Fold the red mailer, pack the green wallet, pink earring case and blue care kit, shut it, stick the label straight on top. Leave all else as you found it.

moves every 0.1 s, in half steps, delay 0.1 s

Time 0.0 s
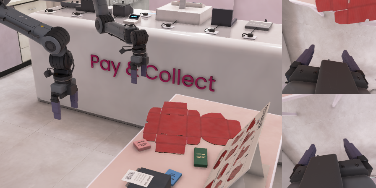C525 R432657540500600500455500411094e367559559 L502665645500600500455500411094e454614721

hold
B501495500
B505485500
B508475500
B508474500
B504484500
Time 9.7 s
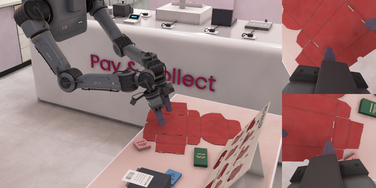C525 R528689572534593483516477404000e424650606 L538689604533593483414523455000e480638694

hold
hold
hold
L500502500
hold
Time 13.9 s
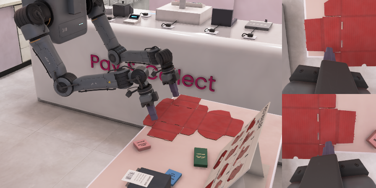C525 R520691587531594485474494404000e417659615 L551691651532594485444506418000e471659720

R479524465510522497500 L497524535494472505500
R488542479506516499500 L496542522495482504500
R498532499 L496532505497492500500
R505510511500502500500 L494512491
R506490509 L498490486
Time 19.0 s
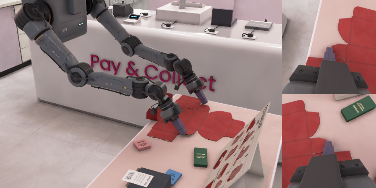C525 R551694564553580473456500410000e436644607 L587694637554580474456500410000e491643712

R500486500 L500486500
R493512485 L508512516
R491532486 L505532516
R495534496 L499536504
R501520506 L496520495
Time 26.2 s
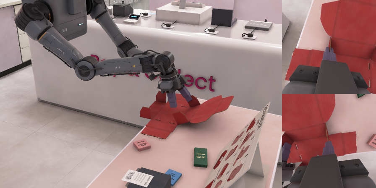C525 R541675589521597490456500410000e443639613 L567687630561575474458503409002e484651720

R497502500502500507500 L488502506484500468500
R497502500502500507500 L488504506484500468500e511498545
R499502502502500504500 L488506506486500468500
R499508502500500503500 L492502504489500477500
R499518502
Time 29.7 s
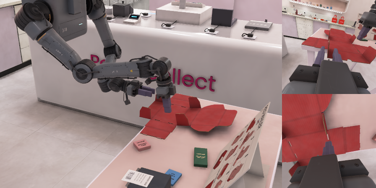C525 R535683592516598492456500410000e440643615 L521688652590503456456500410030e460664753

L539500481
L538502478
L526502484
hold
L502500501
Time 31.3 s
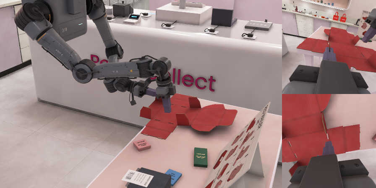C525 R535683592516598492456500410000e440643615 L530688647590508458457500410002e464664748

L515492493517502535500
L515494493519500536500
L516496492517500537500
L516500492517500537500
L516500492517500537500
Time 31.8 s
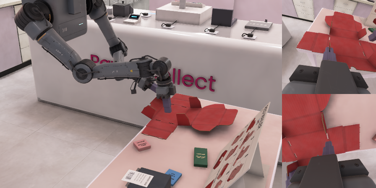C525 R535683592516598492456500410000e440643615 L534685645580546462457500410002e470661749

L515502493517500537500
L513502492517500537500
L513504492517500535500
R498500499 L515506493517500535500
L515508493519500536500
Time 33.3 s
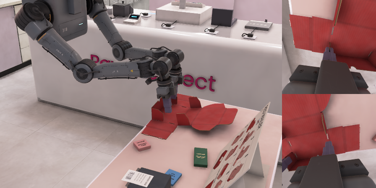C525 R536683591515599493456500410000e440642615 L547689639497600501457499410002e479646700

L499512502504500505500
L496510502
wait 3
R494502501
hold
hold
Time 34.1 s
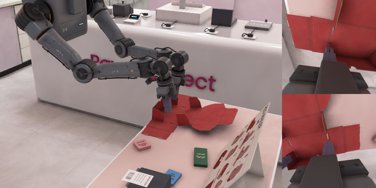C525 R536683592515599493456500410000e440642615 L547690639492600503457499410002e482640696

hold
R493504502500498500500
R486508505500496500500
R482510507
R482512507500500503500
R484516505505500514500
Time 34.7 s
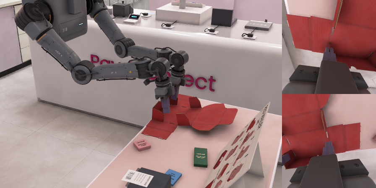C525 R534684592516599493458500409000e438645615 L547690639492600503457499410002e482640696

R486518505509500521500 L496510502502498501526
R489514505508500516500
hold
hold
R492512504 L499504502501500498500
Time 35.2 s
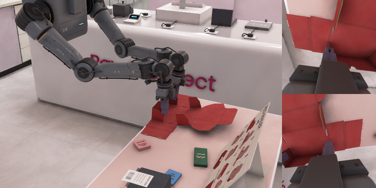C525 R532686593505600498458500409000e441641615 L546691639492600503457499410011e482640696

hold
hold
L503498500
L504498498498498499500
L512500497494498491500
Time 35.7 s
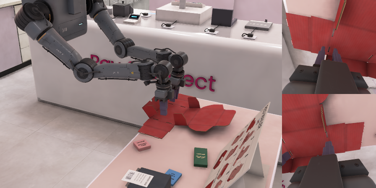C525 R531688594505600498458500409000e441641615 L546691640492600504457500410028e482640696

L520502493493500483500
L524502490493500480500
L524500490491498481500
L515500493494498488500
L504500498
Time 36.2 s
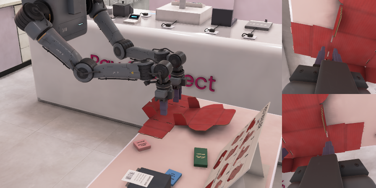C525 R531688594505600498458500409000e441641615 L551691637506600497458500409028e481643698

hold
L500500500500500500472
hold
hold
hold
hold
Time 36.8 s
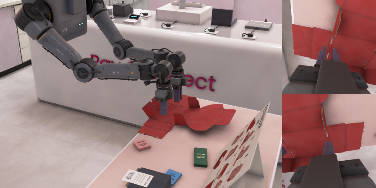C525 R531688594505600498458500409000e441641615 L552691637508600496458500409023e480644699

hold
hold
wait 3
R503500500
hold
R503498500
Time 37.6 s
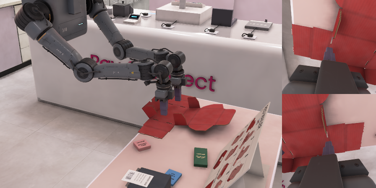C525 R531688594505600498458500409000e441641615 L552691637508600497458500409000e480644699

hold
hold
R503500500500500500530 L504496498500502500530
R507500498500502500500 L506492495
R511500495498504499500 L509490494500504503500
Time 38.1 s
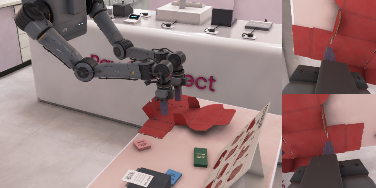C525 R532688593505600498458500409000e441641615 L552690637508600496458500409000e481643699

R511500495 L509490494
R510500497498504499500 L508490496502504501500
R511500495500504497500 L505492496
R527500487500502497500 L504494498
R545500476498500496500
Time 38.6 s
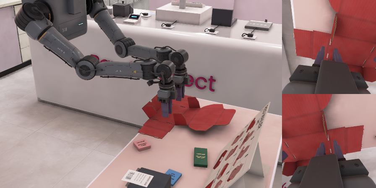C525 R535688592506600497454500411030e443638615 L554688636506600497455500411030e483640696

R556498471
R550498475498500496500
R529496487
R508500496
hold
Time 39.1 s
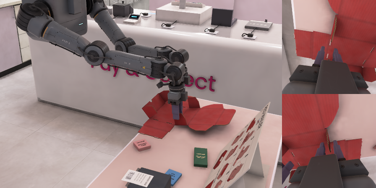C525 R546687586509600495454500411030e455620612 L555688635507600497455500411030e483640696

R500502500500500500470
hold
hold
hold
hold
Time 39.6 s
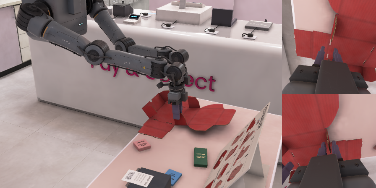C525 R546687586509599495454500411021e455619612 L555688636506600497455500411030e483640696

hold
hold
hold
R497500500495500489500 L505498496
R493498502490500480500 L509498494
R487502508488500476500 L509498494
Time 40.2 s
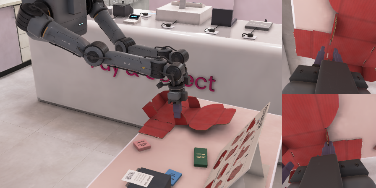C525 R546687586510599495454500411001e453624613 L555688636506600497455500411030e483639696

R487500508486500472500 L512498494
R488500506484500468500 L519496491499500502500
R487502508483500465500e429574515 L517498490
R487502508483500465500 L516498492502500501500
R487504508482500467500 L516496492
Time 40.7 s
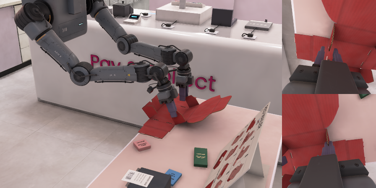C525 R543687588538590481454500411001e434648616 L559687633505600497455499411030e487633693

R488504506482500467500 L516496492
R486506505483498465500 L516498492
R486506505484498468500 L515498493
R492504504490500480500
hold
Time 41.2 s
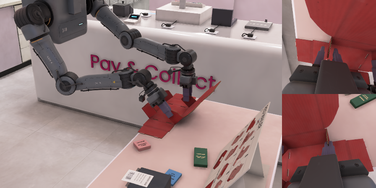C525 R539688590561573469455501411001e416660618 L563687631505600498455500411030e491625690

hold
hold
R501502498 L500500500
L500500500499500502470
hold
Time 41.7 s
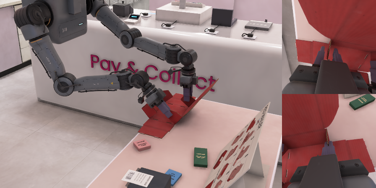C525 R539688590565569467455500411001e415661618 L563686631505600498455500411030e491624690

hold
hold
hold
hold
R500500500500500500526
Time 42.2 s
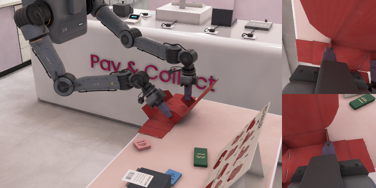C525 R539688590565569467455500411001e415661618 L563686631505600497455499411002e491624690

hold
L500500500500500500500
hold
hold
hold
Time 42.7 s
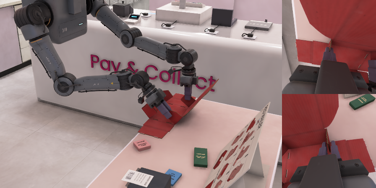C525 R539688590565569467455500411024e415661618 L563686631504600498455500411002e491624689

R495494504 L500502500500500497500
R468466516 L499502502494500488500
R447448526 L495504504490500480500
R459466519500500503500e475506467 L489506505493500485500
Re490496456
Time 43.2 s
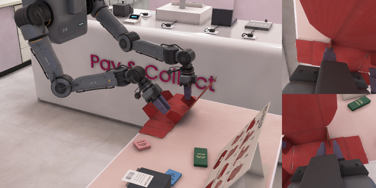C525 R535683592565568467455501411027e410663617 L564686631510599495455500411002e487632693

R504496498e496492455
R500496500502500501472e495490459
R481492509508500513500e500492476 L496502502495500489500
R467484515513500527500 L492504504490500480500
R465484517516500532500 L490506507488500476500
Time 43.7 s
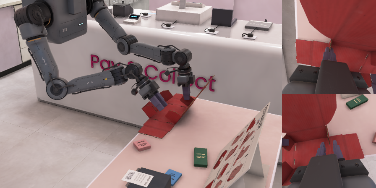C525 R530679595562572469454500411027e409661606 L562686631516598492455500411002e485637695

R469490515518500533500 L490506507487500473500
R473494513517500535500 L491506506487500473500
R473496513515500533500 L492508504487500473500
R472500512515500533500 L492506504489502475500
R472504512516500532500 L489508505488502476500
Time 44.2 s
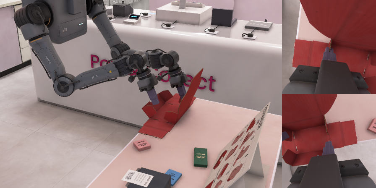C525 R522676598539590480454500411000e417659612 L560687633536592482455500411002e475651706

R481504509512500521500 L490508503488500476500
L492508504489500477500
L493506502493500485500
L496504502498500493500
hold
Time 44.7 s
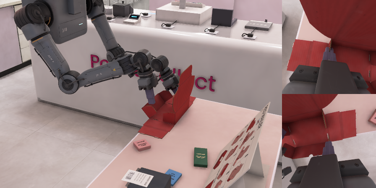C525 R517677600521597490455500411000e422657615 L557689634554579472455500411002e469659716

hold
hold
R499510502
R500520500
R505520496500500503500
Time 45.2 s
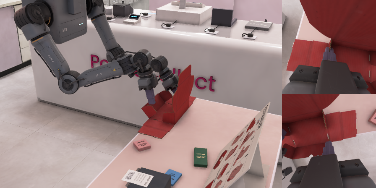C525 R517678600521597489455500411000e422657615 L557689634555579472455500411002e468659716

R514512495502500504500
R519510491504500508500
R521514488505500511500
R524518488505500511500
R523522489505500511500
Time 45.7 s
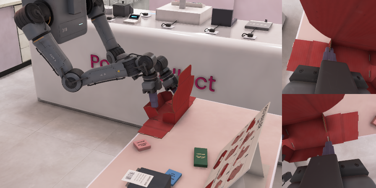C525 R521681598516598492454500411000e427653615 L557689634555579472455500411002e468659716

R521526491506500512500
R520528493506500512500
R514526495506500509500
R507524498504500508500
R501518498
